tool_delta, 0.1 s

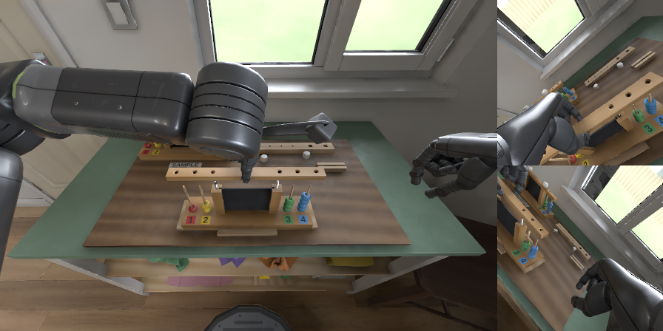R 327 264 201, -1 100 0, -27 -1 96, 5, tips 15 32 125, 16 61 125, 6 44 74, -10 40 66, -21 39 60. L -6 284 256, -1 100 1, 0 1 -100, 11, tips 15 -28 124, 15 -63 125, 7 -45 63, -10 -43 56, -22 -41 51. Base. Head 0 37. Camera 488, 0 72 69, 100 0 0

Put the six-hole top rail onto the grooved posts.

R501501500500500500500t500500500i499500500m500500500r500500500l501500500 L501500510499500499489t502480493i503519494m500500500r500500500l501500500 B500500500
